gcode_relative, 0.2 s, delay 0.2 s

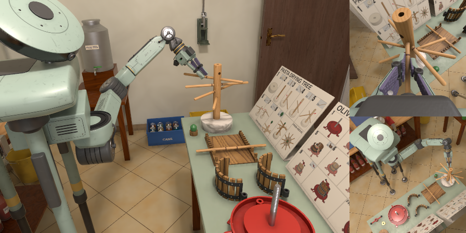R 740 339 263, 54 -41 -73, -73 -66 -17, 10. Base. Camera 302 -783 648, 22 86 -45, 96 -28 -5

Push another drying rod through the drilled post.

G91 G1 X3.6 Y-4.2 Z-0.3 A0.0 B0.0 C0.0 S0.0
